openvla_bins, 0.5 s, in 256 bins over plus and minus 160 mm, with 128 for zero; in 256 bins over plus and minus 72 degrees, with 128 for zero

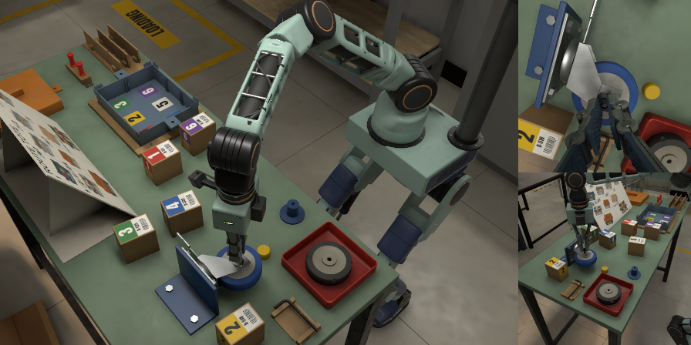R -43 152 1067, -2 67 75, 25 -72 65, 10. Base. Camera 1025, 1 -66 -75

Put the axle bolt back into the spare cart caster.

128 133 134 128 128 128 0 128 128 128
